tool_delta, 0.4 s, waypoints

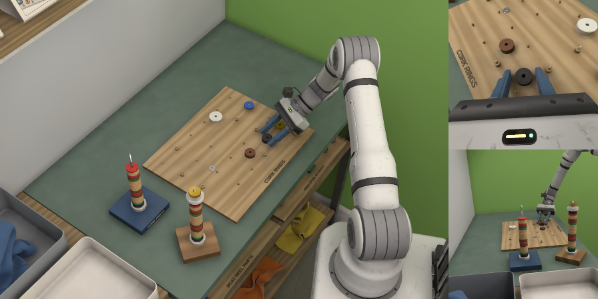R 136 1347 1216, -70 64 -30, -40 -1 92, 43. Base. Camera 2175, 0 76 65, 100 0 0

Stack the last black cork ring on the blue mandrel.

R500500500500500500458
